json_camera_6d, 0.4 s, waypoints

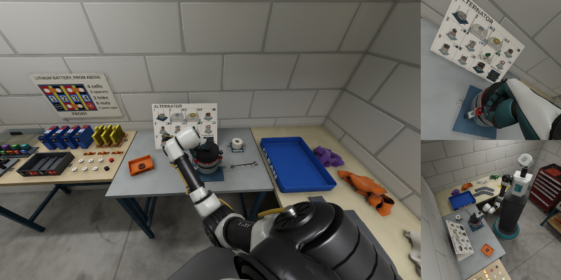R -77 69 754, -1 75 66, 16 -65 74, 1, tips 15 35 124, 16 58 126, 6 44 66, -9 40 58, -21 40 53. Base. Head -37 41. Camera 733, 0 -75 -66
{"arm": {"position": [-0.077, 0.069, 0.754], "rotation": [-0.987, -0.113, 0.117, 0.163, -0.649, 0.743], "gripper": 0.001, "thumb": [0.015, 0.035, 0.124], "index": [0.016, 0.058, 0.126], "middle": [0.006, 0.044, 0.066], "ring": [-0.009, 0.040, 0.058], "little": [-0.021, 0.040, 0.053]}, "base": [0.000, 0.000, 0.000], "head": [-0.647, 0.722]}

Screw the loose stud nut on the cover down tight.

{"arm": {"position": [-0.077, 0.068, 0.754], "rotation": [-0.956, 0.193, -0.221, -0.293, -0.632, 0.717], "gripper": 0.006, "thumb": [0.014, 0.031, 0.124], "index": [0.015, 0.062, 0.126], "middle": [0.007, 0.044, 0.067], "ring": [-0.009, 0.040, 0.059], "little": [-0.021, 0.040, 0.053]}, "base": [0.000, 0.000, 0.000], "head": [-0.647, 0.721]}
